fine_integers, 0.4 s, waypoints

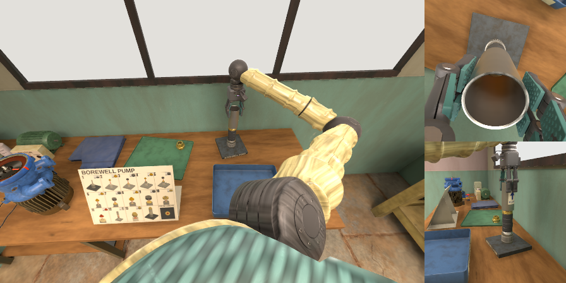R 431 -787 291, -1 1 -100, 70 71 0, 57. Base. Head -55 45. Camera 97 -110 848, 40 -56 -73, -82 -57 -2
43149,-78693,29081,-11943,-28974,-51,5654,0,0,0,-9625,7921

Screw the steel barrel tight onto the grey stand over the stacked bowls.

43075,-78607,23061,-11944,-28974,-56,4887,-3,5,-1,-9609,7918
